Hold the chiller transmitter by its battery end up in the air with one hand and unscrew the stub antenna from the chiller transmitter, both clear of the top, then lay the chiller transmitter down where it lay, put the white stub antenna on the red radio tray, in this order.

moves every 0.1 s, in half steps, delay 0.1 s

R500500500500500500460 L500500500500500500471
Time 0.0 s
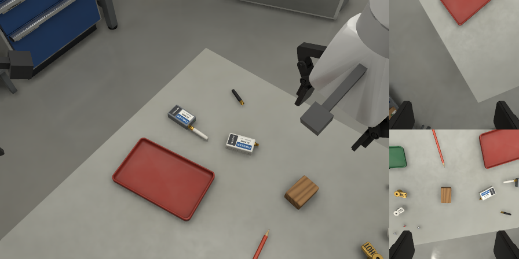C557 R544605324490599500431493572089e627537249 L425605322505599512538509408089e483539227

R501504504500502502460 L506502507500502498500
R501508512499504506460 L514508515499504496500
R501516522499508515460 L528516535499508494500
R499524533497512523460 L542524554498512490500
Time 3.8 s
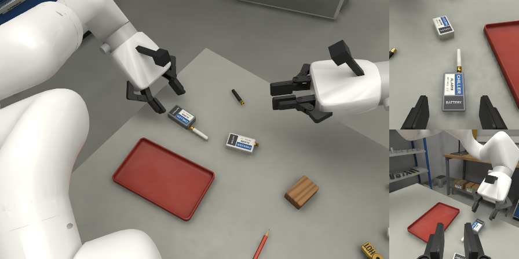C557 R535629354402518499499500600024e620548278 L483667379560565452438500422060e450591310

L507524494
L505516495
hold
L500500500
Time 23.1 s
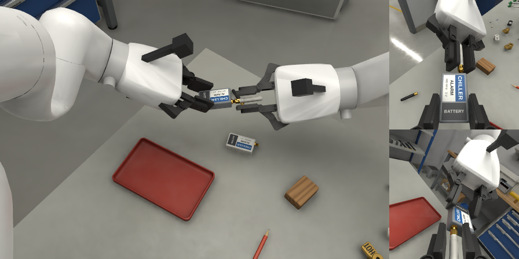C557 R519632354401517500491449585019e610552279 L501632356586550500500500400034e458542267

R500500500447510499500
R500500500416514500500
R500500500400516499500
R500500502393518499500e500500500
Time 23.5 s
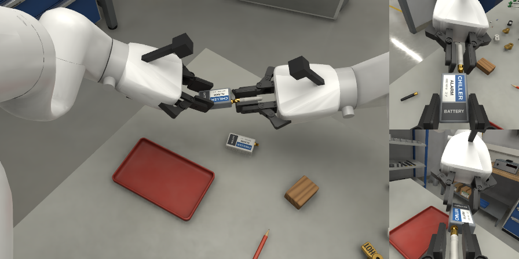C557 R519632354401517499500501600019e611552280 L501632356586550500500500400034e458542267

R500500500391520499500e498500498
R498500500389520499500
R500500500389520499500
R500498502389520499500
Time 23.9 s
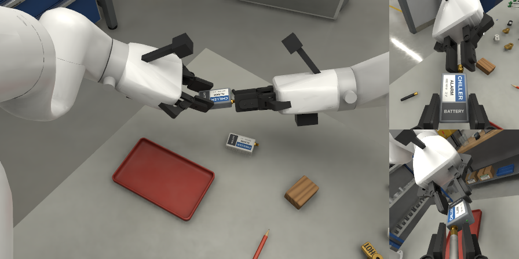C557 R519632354401517500511565575019e610552280 L501632356586550500500500400034e458542267

R500500498387520500500
R500500500389518499500
R502500500389518499500
R500500500389520499500
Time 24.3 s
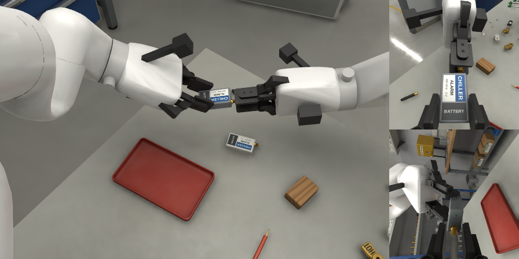C557 R519632354401517500517598491019e612552281 L501632356586550500500500400034e458542267

R500500500389520497500
R500500500389518499500
R500498502389520499500e500500500
R500500500389520499500e498500498
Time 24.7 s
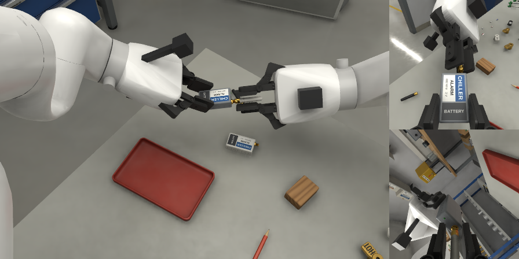C557 R519632354402517500510559420019e613552282 L501632356586550500500500400034e458542267

R498498498389518499500
R502502500389518499500
R500500500389520499500
R498500498389520499500
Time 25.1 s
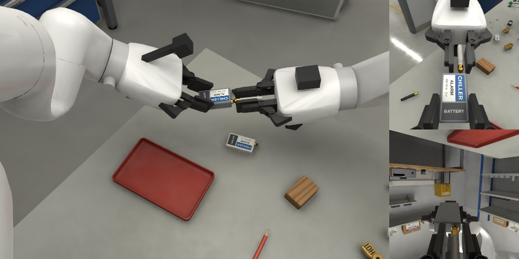C557 R519632354401517500499492400019e614552282 L501632356586550500500500400034e458542267

R500498502389520499500
R502500502389518499500
R500500500389518499500
R500500500389518499500
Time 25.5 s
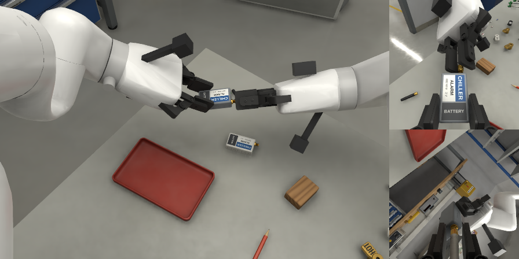C557 R519632354401517500486416448019e615552283 L501632356586550500500500400034e458542267

R500500498389518499500e498500498
R502500502391520497500
R498500498389518499500
R500500500396518500500
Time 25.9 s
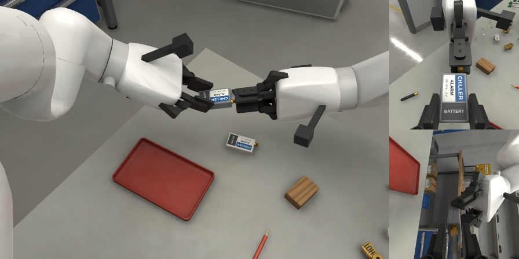C557 R519632353402517500483403517019e615552283 L501632356586550500500500400034e458542267

R502502502405518498500
R498498498432512498500
R498500500467506501500
hold
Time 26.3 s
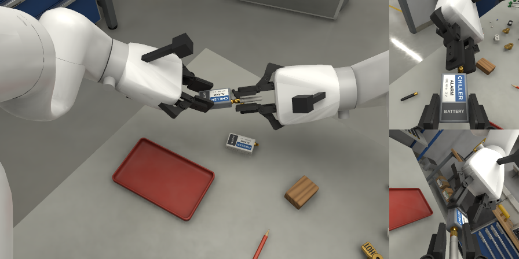C557 R519632354402517500488431571019e616552283 L501632356586550500500500400034e458542267

hold
hold
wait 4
R500502500500500500481
hold
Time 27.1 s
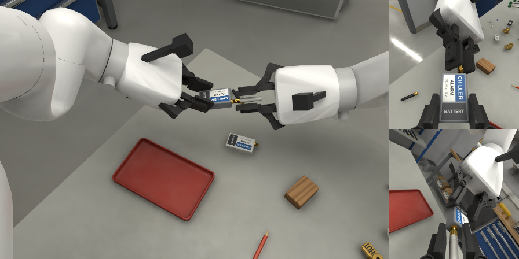C557 R519632354401517500488431571019e616552283 L501632356586550500500500400034e458542267

hold
hold
hold
hold
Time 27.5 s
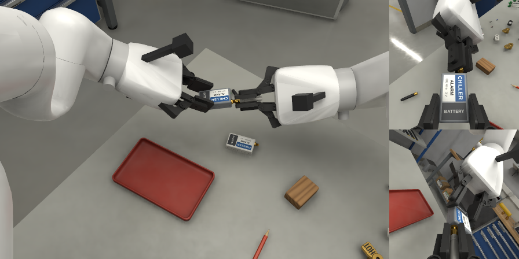C557 R519632354401517500488431571008e616552283 L501632356586550500500500400034e458542267

R500500500518496500500
R500500500553490499500
R500500500582486501500
R500500500598482501500
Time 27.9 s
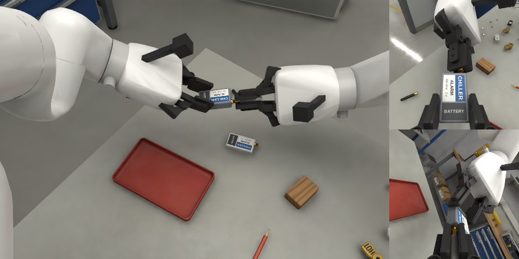C557 R519632354401517500485411543008e616552283 L501632356586550500500500400034e458542267

R500500500608482499500
R502500500613480500500
R502500500611480501500
R500502500611480501500e490500494
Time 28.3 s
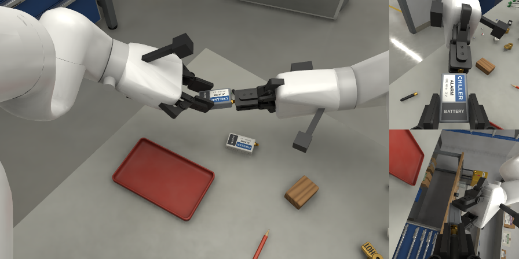C557 R519632354401517500484405473008e616552283 L501632356586550500500500400034e458542267

R500500500611482501500
R500500500611482501500
R502502500613480500500
R502502500611480501500
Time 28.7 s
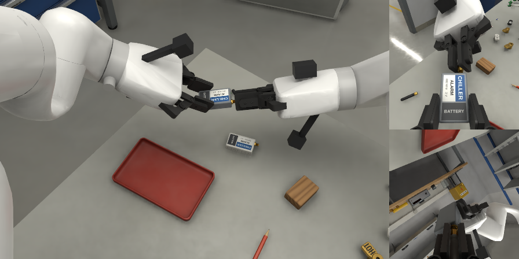C557 R519632354401517500494466406008e614552282 L501632356586551500500500400034e458542267

R502502500609482501500
R500502500609482501500
R500502502611482501500
R500500502611482501500
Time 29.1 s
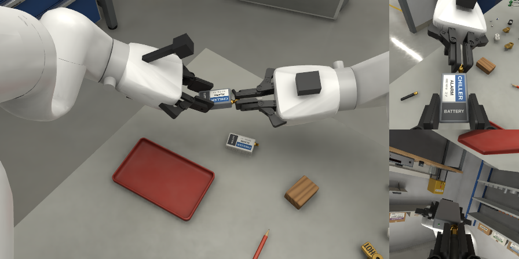C557 R519632354401517499508544411008e614552282 L501632356586551500500500400034e458542267

R502500502611482501500e490500494
R502500502611482501500
R500502502611482501500
R500502502613482500500
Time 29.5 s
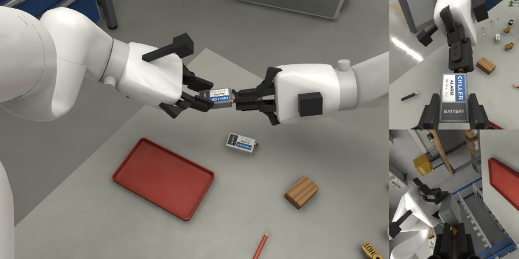C557 R519632353401517500517595473008e612552281 L501632356586551501501500400034e458542267

R500500502613482500500
R502500502611482501500
R502500502611480501500
R500500502611480501500
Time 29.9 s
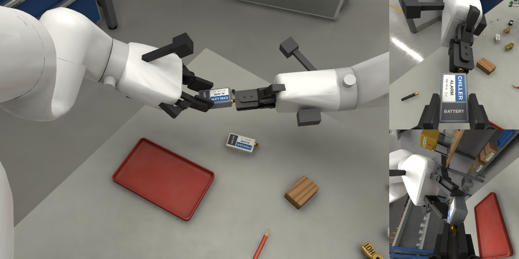C557 R519632353402517500514584553008e612552281 L501632356586551501501500400034e458542267

R500500502613480500500
R500500502611482501500e490500494
R500498502609482501500e490500494
R500498500611480501500e493500495
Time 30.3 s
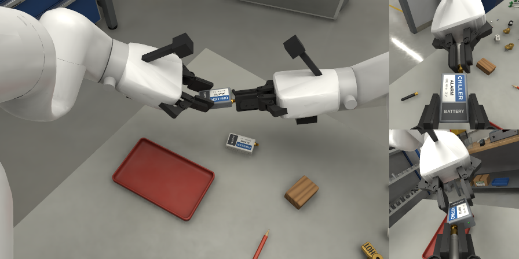C557 R519632354402517500505528596008e611552280 L501632356586550500501500400034e458542267

R500500500607482501500e495500497
R500500500597484502500e495500497
R500500500570488501500
R500498500535494501500
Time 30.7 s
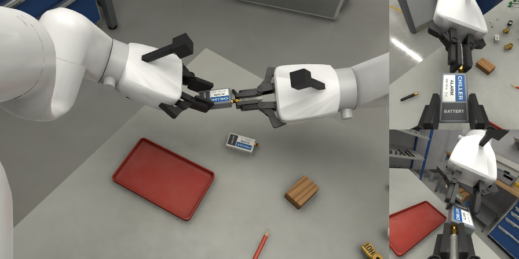C557 R519632354401517500492456589008e609552279 L501632356586550500500500400034e458542267

hold
R500500500500500500500
hold
R500500500500500500511
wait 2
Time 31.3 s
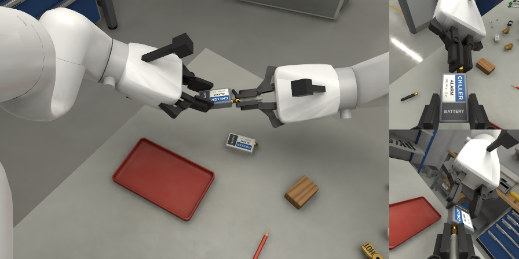C557 R519632354402517500491449585008e609552279 L501632356586550500500500400034e458542267

hold
hold
hold
R500500500480504500500
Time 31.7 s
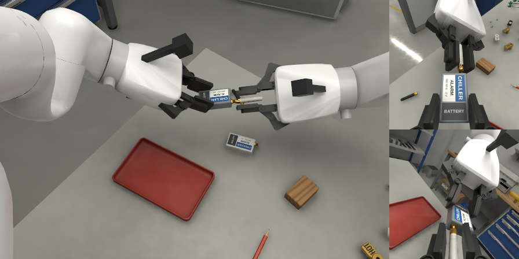C557 R519632354401517500491449585019e609552279 L501632356586550500500500400034e458542267

R500500500447510499500
R500500500418514499500
R500498500400516499500
R500500500391518499500
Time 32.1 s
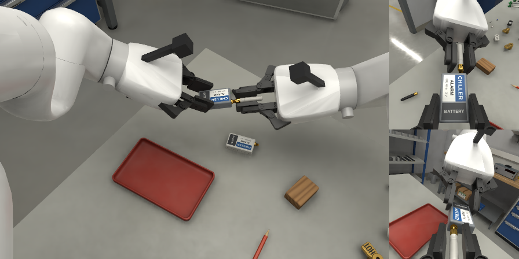C557 R519632354401517500497481598019e610552280 L501632356586550500500500400034e458542267

R500500500389520499500
R500500500389520499500
R500500500389520499500
R500500500389520499500
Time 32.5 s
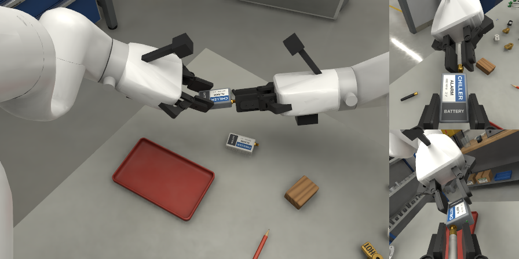C557 R519632354401517500510558581019e611552281 L501632356586550500500500400034e458542267

R500500500389520499500e500500498
R500500500389518499500e498500498
R500500498389518499500
R500500502389520497500
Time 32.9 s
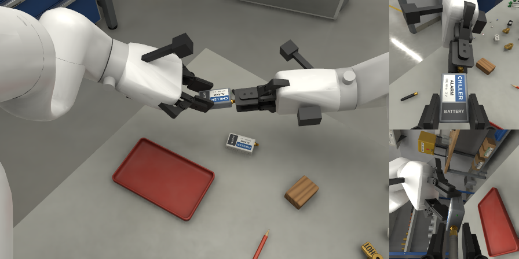C557 R519632354401517500517599502019e612552281 L501632356586550500500500400034e458542267

R500500500389520499500
R500498500389520499500
R502500500389518499500
R498498498389518499500
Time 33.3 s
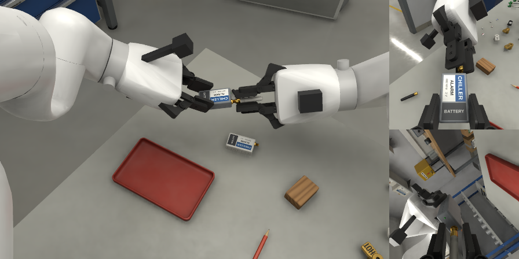C557 R519632354402518500512567427019e613552281 L501632356586550500500500400034e458542267

R500502500389520499500
R500500500389520499500
R502500502389520499500
R500498502389518499500e498500500
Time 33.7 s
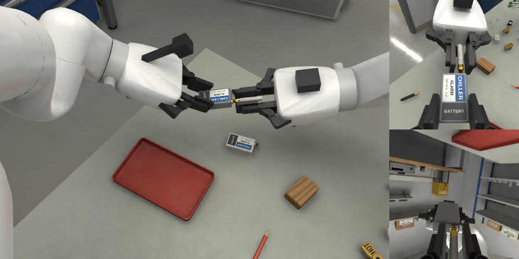C557 R519632354401517500500502400019e614552282 L501632356586550500500500400034e458542267

R498500500389518499500
R500502500389520499500
R500502498389520499500
R500500500389518499500
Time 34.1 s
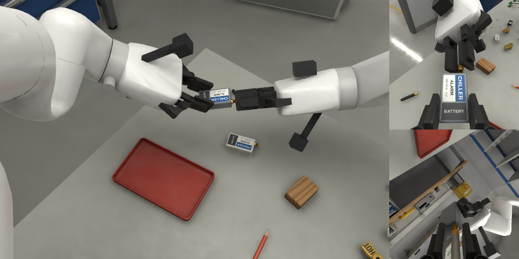C557 R519632353401517500486422439019e615552282 L501632356586550500500500400034e458542267

R500498502391518499500
R500500500391518499500
R500500498389520499500
R502500502395518498500
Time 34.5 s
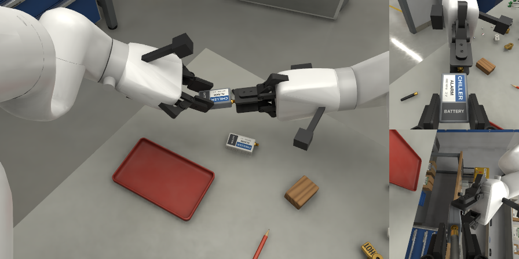C557 R519632354401517500483403517019e616552283 L501632356586550500500500400034e458542267

R500500498403516498500
R500500502430512499500
R498500500467506501500
R500500500492502502500
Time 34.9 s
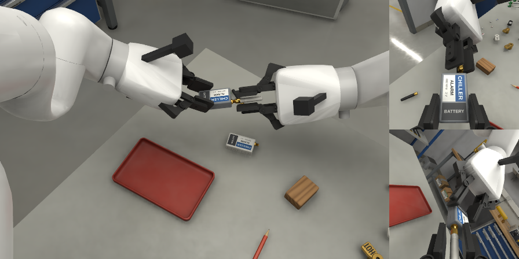C557 R519632354402517500487430571019e617552284 L501632356586550500500500400034e458542267

R500500500
hold
R500498500502500500481
R500500500
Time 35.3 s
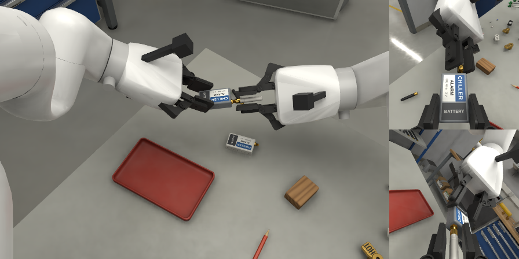C557 R519632354401517500488431571019e617552284 L501632356586550500500500400034e458542267

hold
hold
hold
hold
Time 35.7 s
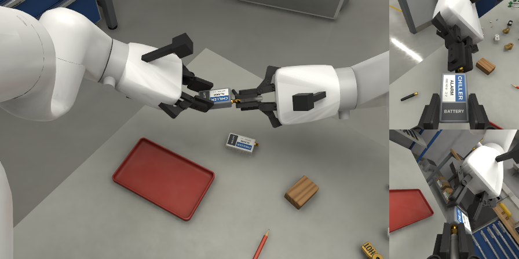C557 R519632354401517500488431571008e617552284 L501632356586550500500500400034e458542267

hold
hold
R500500500518496500500
R500500500551490499500e493500495
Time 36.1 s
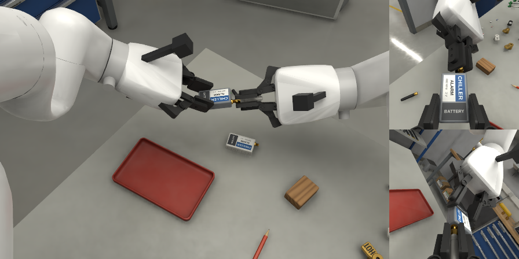C557 R519632354401517500488430570008e617552284 L501632356586550500500500400034e458542267

R500500500582486501500e490498494
R500500500600482501500
R500500500609482501500
R500500500611480501500
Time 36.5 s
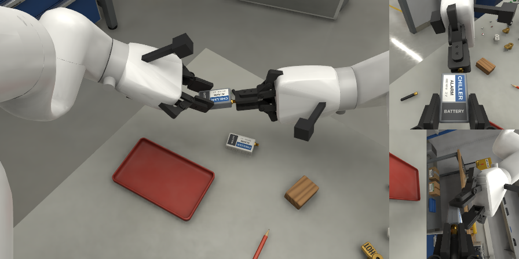C557 R519632354401517500483402504008e615552283 L501632356586550500500500400034e458542267

R500500500611480501500
R500500500611480501500
R500502500611482501500
R502502500611482501500
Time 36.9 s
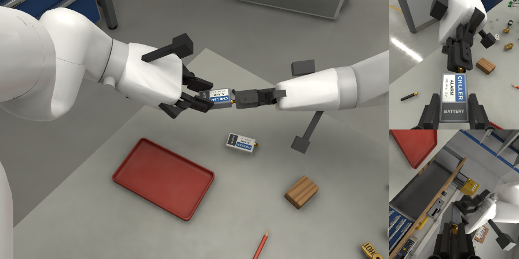C557 R519632354401517499487424436008e615552283 L501632356586551500500500400034e458542267

R502502500611482501500
R502502500611482501500e490500494
R500502500611482501500
R500500502610482499500
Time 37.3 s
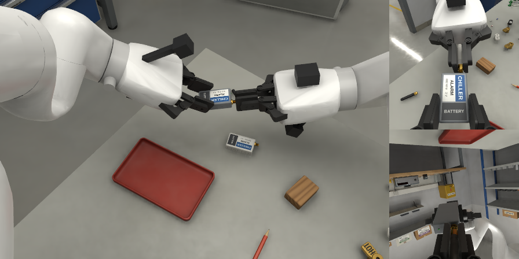C557 R519632354401517500501505400008e614552282 L501632356586551500500500400034e458542267

R500500502611482501500
R500502502611482501500
R500502502611482501500
R502500502611482501500
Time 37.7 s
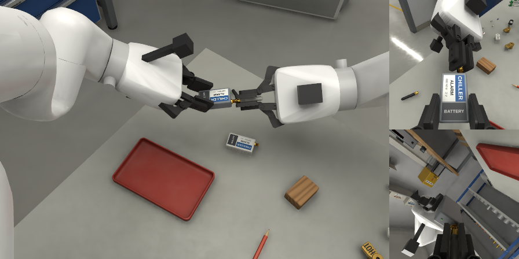C557 R519632354401517500513576436008e613552281 L501632356586551501501500400034e458542267

R502500502611482501500
R500500502611482501500
R500500502613480500500e490500494
R500500502611482501500
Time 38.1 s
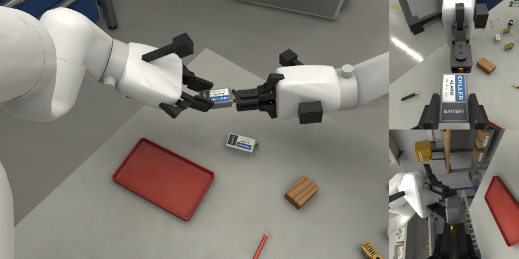C557 R519632354401517499517597514008e612552281 L501632356586551501501500400034e458542267

R500500502611482501500
R500500502611482501500
R500500502611480501500
R500500502611480501500
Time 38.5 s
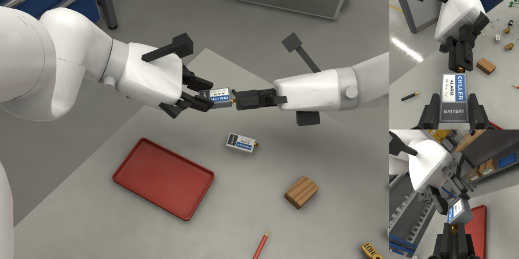C557 R519632354402517500511564576008e611552280 L501632356586550501501500400034e458542267

R500500500611482501500
R500500500611482503500
R500500500605482502500
R500500502596484500500e490500494
